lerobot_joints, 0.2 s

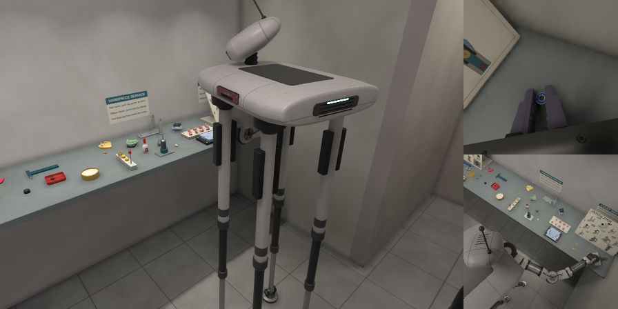R joints 77 83 -89 62 59 -46 -145, 819 -570 867, 57 -46 -69, -63 -77 -1, 14. Torso joints 601. Base. Camera -812 691 1595, 76 -47 -45, -52 -85 1
{"j1.pos": 76.9, "j2.pos": 83.1, "j3.pos": -89.0, "j4.pos": 61.8, "j5.pos": 59.5, "j6.pos": -46.2, "j7.pos": -145.4, "grip.pos": 13, "t1.pos": 601.1, "forward.pos": 0.0, "left.pos": 0.0, "turn_left.pos": 0.0}

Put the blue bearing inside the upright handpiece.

{"j1.pos": 77.3, "j2.pos": 84.1, "j3.pos": -88.2, "j4.pos": 62.3, "j5.pos": 62.2, "j6.pos": -47.5, "j7.pos": -148.9, "grip.pos": 0, "t1.pos": 601.1, "forward.pos": 0.0, "left.pos": -0.2, "turn_left.pos": 0.0}
